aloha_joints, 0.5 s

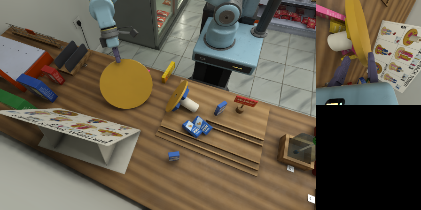R joints 82 43 53 94 -17 57 -2, 494 -337 1060, 42 33 -84, 66 52 54, 44. Torso joints 557. Base. Camera 888 53 1604, -42 -25 -87, -40 91 -7
[1.426, 0.758, 0.924, 1.647, -0.299, 0.988, -0.035, 0.61, 0.557, 0.000, 0.000, 0.000]

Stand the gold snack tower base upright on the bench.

[1.404, 0.783, 0.904, 1.664, -0.294, 0.933, -0.019, 0.61, 0.557, 0.000, 0.000, 0.000]
